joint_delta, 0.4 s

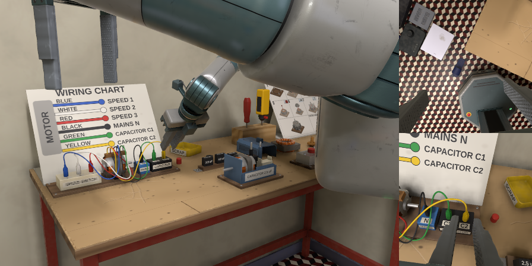R joints 97 46 -119 132 -141 95 -54, 591 -321 894, 59 -39 -70, -55 -83 0, 25. L joints 110 36 -81 112 -66 102 -100, 500 147 1133, 0 0 -100, 0 -100 0, 128. Torso joints 663. Base. Camera 100 611 1174, 37 -90 -22, -92 -38 0

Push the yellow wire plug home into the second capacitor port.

R580487568578634580519500 B500500500
